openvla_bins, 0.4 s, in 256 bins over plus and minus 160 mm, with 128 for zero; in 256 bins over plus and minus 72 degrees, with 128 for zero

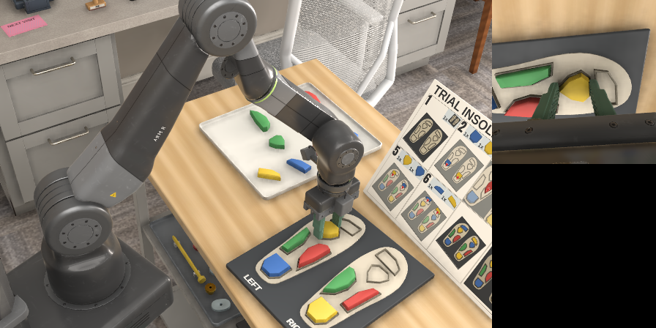R 172 133 1430, -1 74 68, 79 -41 46, 42. Base. Camera 1102, 1 -74 -68

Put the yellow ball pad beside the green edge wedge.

128 129 129 128 128 128 120 128 128 128
